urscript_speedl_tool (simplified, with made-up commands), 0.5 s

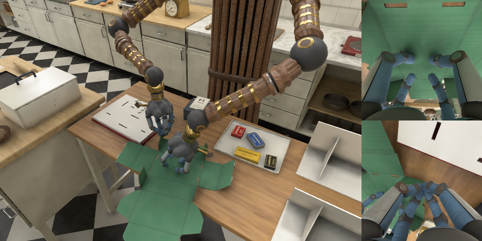R -111 804 861, 7 97 -23, 88 5 47, 2, tips 0 -7 178, 10 2 179, 3 14 180, -5 3 177. L -54 834 704, -35 93 11, 42 26 -87, 53, tips 0 35 178, 36 1 178, 0 -37 179, -37 0 179. Base. Camera 863, -2 65 76, 100 3 0

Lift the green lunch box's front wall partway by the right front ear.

right: speedl(in_tool([-0.073, -0.057, -0.026, -0.09, 0.09, 0.02]), a=5)
right: rq_move(255)
right: set_thumb([0.000, 0.002, 0.000])
right: set_index([0.000, 0.000, 0.000])
right: set_middle([0.000, 0.000, 0.000])
right: set_ring([0.001, -0.002, 0.000])
left: speedl(in_tool([0.000, 0.000, 0.000, 0.00, 0.00, 0.00]), a=5)
left: rq_move(169)
left: set_thumb([0.000, 0.003, 0.000])
left: set_index([0.004, -0.001, 0.001])
left: set_middle([0.000, 0.000, 0.000])
left: set_ring([0.000, 0.000, 0.000])
set_base([0.000, 0.000, 0.000])
